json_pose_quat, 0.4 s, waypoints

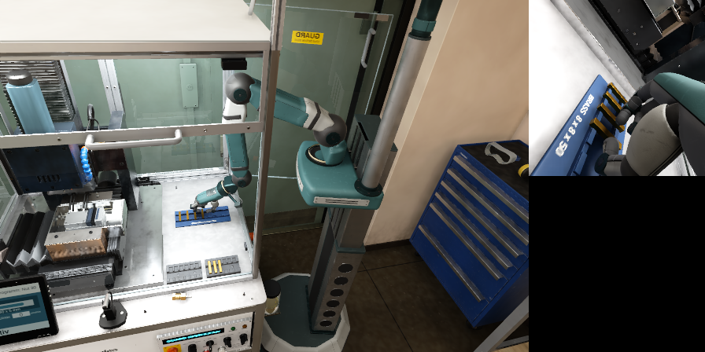R 510 29 984, 23 -12 -97, 96 22 20, 11, tips 18 29 106, 18 65 108, 6 43 74. Base. Camera 323 1013 1958, -4 -79 -62, -100 0 7
{"arm": {"position": [0.510, 0.029, 0.984], "rotation": [0.127, 0.626, 0.769, 0.028], "gripper": 0.011, "thumb": [0.018, 0.029, 0.106], "index": [0.018, 0.065, 0.108], "middle": [0.006, 0.043, 0.074]}, "base": [0.000, 0.000, 0.000]}

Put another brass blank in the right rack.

{"arm": {"position": [0.513, 0.031, 0.977], "rotation": [0.129, 0.622, 0.772, 0.024], "gripper": 0.003, "thumb": [0.018, 0.034, 0.106], "index": [0.018, 0.060, 0.108], "middle": [0.006, 0.044, 0.074]}}
